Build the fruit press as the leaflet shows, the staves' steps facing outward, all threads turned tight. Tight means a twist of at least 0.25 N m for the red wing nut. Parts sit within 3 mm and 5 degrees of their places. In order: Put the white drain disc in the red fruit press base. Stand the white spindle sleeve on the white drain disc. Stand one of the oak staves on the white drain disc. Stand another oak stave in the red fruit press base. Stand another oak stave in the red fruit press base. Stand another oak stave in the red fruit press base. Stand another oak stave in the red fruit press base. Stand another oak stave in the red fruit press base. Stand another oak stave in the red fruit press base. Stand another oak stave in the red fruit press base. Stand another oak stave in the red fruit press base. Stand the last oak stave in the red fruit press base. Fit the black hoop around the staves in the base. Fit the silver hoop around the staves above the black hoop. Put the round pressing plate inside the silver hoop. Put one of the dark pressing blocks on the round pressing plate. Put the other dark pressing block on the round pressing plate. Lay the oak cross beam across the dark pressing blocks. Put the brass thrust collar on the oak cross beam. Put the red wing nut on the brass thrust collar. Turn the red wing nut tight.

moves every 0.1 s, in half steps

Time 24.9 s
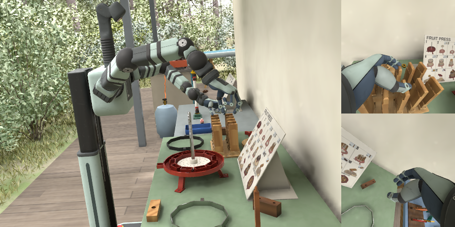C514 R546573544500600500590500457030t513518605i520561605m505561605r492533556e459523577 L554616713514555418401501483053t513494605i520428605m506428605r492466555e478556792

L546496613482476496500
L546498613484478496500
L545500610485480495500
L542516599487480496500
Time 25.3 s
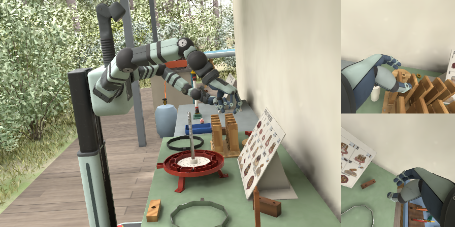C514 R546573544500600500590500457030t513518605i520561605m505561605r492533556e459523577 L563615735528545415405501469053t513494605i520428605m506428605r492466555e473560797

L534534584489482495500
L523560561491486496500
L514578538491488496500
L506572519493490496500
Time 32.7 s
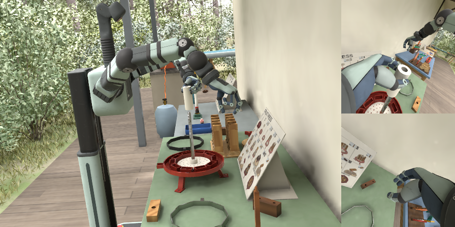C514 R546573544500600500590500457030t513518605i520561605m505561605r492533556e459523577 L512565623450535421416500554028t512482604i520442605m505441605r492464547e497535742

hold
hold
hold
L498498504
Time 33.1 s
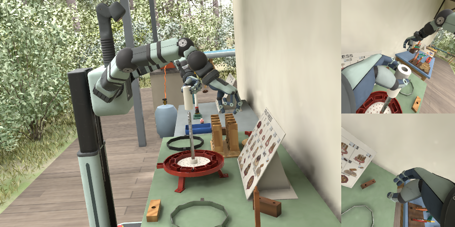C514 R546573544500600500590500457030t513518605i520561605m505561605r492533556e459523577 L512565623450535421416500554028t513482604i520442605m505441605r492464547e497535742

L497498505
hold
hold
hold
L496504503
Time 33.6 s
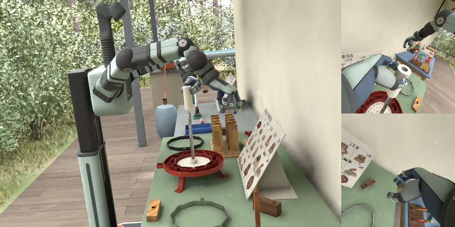C514 R546573544500600500590500457030t513518605i520561605m505561605r492533556e459523577 L512565623450535421416501554028t513482604i520442605m505441605r492464547e497535742

L495510502497500501500
L496512503
L498512504
L498512504
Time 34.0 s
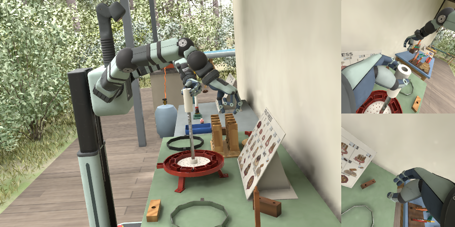C514 R546573544500600500590500457030t513518605i520561605m505561605r492533556e459523577 L512568623450534421416501554028t513482604i520442605m505441605r492464547e498537742

L496512503
L496512503
L496510503
hold
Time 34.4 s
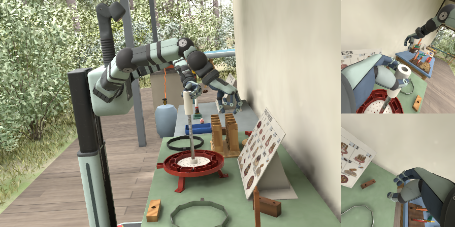C514 R546573544500600500590500457030t513518605i520561605m505561605r492533556e459523577 L512571623450534421416501554028t513482604i520442605m505441605r492464547e498538742

hold
Lt501480494
hold
L498502504
L498518504
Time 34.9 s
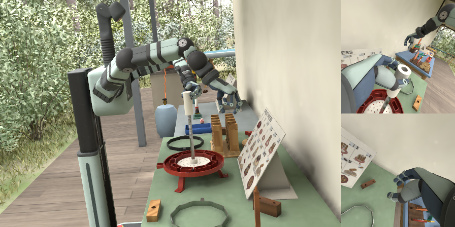C514 R546573544500600500590500457030t513518605i520561605m505561605r492533556e459523577 L512572623450534421416501554028t513482604i520442605m505441605r492464547e499539742

L499538502
L497564501
L497588501
L498602504
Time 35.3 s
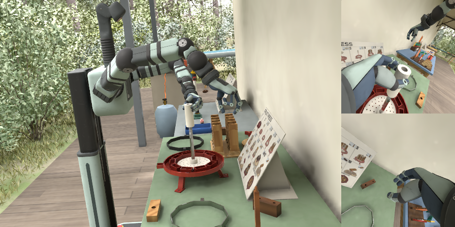C514 R546573544500600500590500457030t513518605i520561605m505561605r492533556e459523577 L512588623450534421416501554028t513482604i520442605m505441605r492464547e500547740

L498608504
L496610503
L496608503e496586482
L496596503
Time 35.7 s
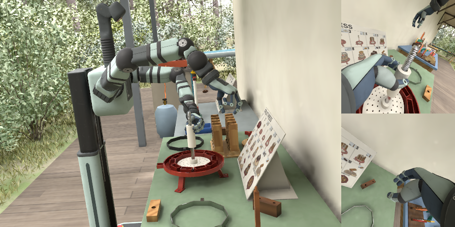C514 R546573544500600500590500457030t513518605i520561605m505561605r492533556e459523577 L512611623450534421416501554028t513482604i520442605m505441605r492464547e501564736

L498582504
L499560502
L496540503
L498518504
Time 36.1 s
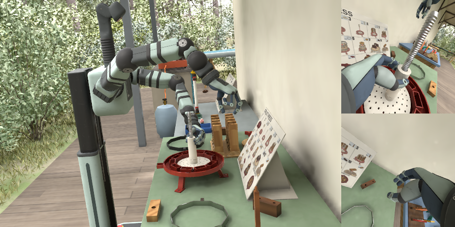C514 R546573544500600500590500457030t513518605i520561605m505561605r492533556e459523577 L512623623450534420416501554028t513482604i520441605m505441605r492464547e499574733

hold
Lt500481495i498511497
hold
R497498505 Lt500486497i499508498m500507498
R498496517500496500500 L499498502t500495499i500503499m500502499
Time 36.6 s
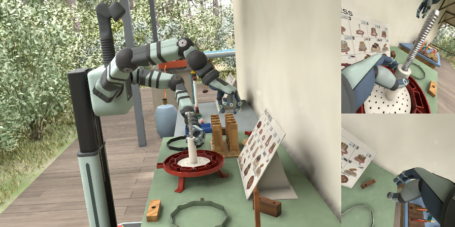C514 R546573544500600500590500457030t513518605i520561605m505561605r492533556e459523577 L512623623450534420416501554029t513482604i520441605m505441605r492464547e499575733

R498496535500492500500 Lt501500500i501500500m500499500
R497504564500484500500 Lt500500499i500499500
R497514590500476500500 L496494503t500500499i500499500m500499500
R497524608498468499500 L496476503t499500500i500499500m500499500
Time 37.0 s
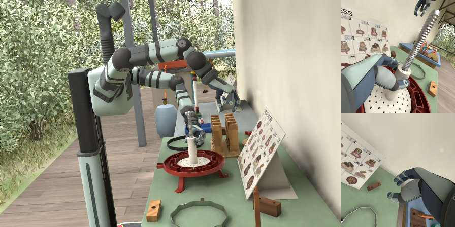C514 R546574554499600500594501465030t513518605i520561605m505561605r492533556e455522575 L513623623450534421416501554032t514484604i520440605m505439605r492464547e499574733

R498530620498460499500 L498454504500500500500t500502500i500497500m500497500
R500532625500452500500 L502428510504500497500t500506501i500493500m500493500r500501502
R500536625500448500500 L506410523507500495500t500507500i500491500m500492500r500501504
R498538624500446500500e518516500 L513414554513498493500i500494500r500501504
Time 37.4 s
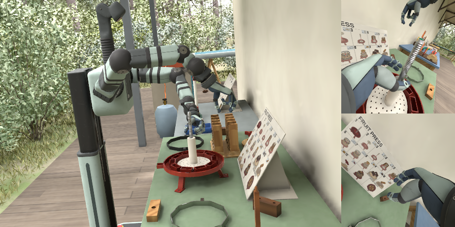C514 R546581579500600499600500497030t513518605i520561605m505561605r492533556e453523574 L513612624450536421416501553041t513488604i520435605m505434605r492465548e501562738

R498536624500442500500 L522428585515498492500r500501505
R500536625500440500500 L528444606519498489500r500501504
R500538625501438498500 L531458616520498488500r500501503e478430585
R498540624503438499500 L532466619522498487500t499500500r500500502e469434580
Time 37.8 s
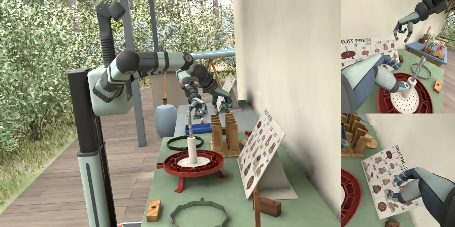C514 R546591609500600499589500545030t513518605i520561605m505561605r492533556e460525577 L519597646456551426414501551048t513491604i520431605m505430605r492466554e498543755

R499538623500438500500 L531468616525500486500e461436572
R500538621500440500500 L529466615528500485500e456438565
R500538621500442500500 L531466616528498485500
R500540621501444498500 L531466616528496485500
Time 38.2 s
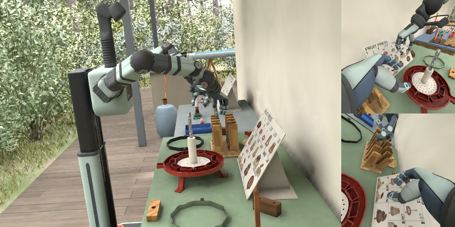C514 R546600636500600499560501580030t513518605i520561605m505561605r492533556e473527587 L527591672464569437413500550049t512491604i520431605m505430605r492466555e488529770

R499540623501446498500 L531468616529496483500
R499542623500448500500 L529468615530498484500
R499542618500452500500 L529468615530498484500
R500542612501460498500 L531466616530498484500
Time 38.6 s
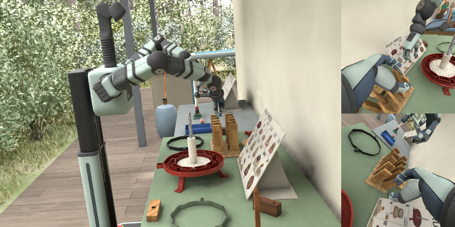C514 R546608659500600499529501596030t513518605i520561605m505561605r492533556e487531604 L533586695474583451412500548049t512491604i520431605m505430605r492466555e476519779

R499540600501468498500 L530468614530498484500
R496536579500476500500 L530468614530496486500
R498528553500486500500 L531468612530496486500
R498520526501494498500 L531468612529498488500e475482505
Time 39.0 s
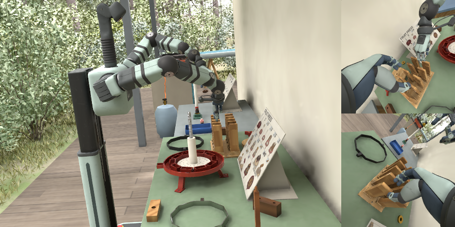C514 R547617681500600499506501600030t513518605i520561605m505561605r492533556e493538619 L541578724486595472411500545049t512491604i520431605m505430605r492466555e467513783

R498514508501496498500 L529468611529498488500e480486504
R498508499 L529468611526496488500
L531470612523498489500
L528474604520498492500
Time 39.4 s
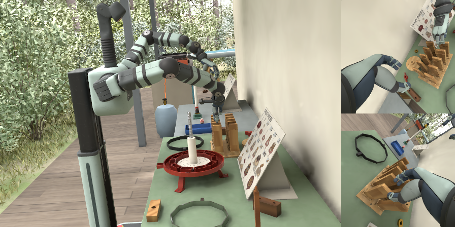C514 R547620682501600500504500600030t513518605i520561605m505561605r492533556e494539621 L548573746494599488410500543049t512491604i520431605m505430605r492466555e462510784

L525478593515498492500
L520490572512498495500
L512500551508498497500
L505506525505500498500
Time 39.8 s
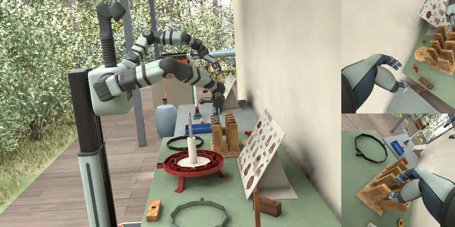C514 R547620682501600500504500600030t513518605i520561605m505561605r492533556e494539621 L554570767499600499409499542049t512491604i520431605m505430605r492466555e462510784

L500508509
L499504502
hold
hold
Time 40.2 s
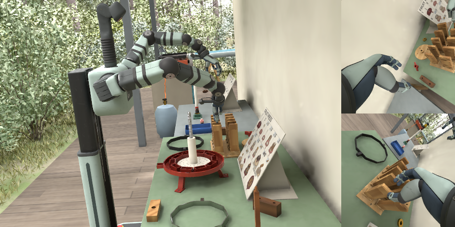C514 R547619682501600500504500600030t513518605i520561605m505561605r492533556e494539621 L554571768499600500409499542049t512491604i520431605m505430605r492466555e463510784

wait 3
R496500494 L496498494
R497500492 L496498491
hold
hold
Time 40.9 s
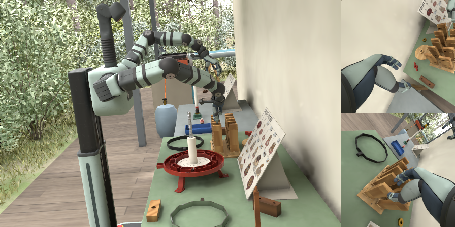C514 R547620681501600500504500600030t513518605i520561605m505561605r492533556e494539620 L554571767499600500409499542049t512491604i520431605m505430605r492466555e463510784

hold
R497516501t500502500i500499500m500498500
R496534503501502503500t500505500i500496500m500495500
R497542501t500505500m500495500
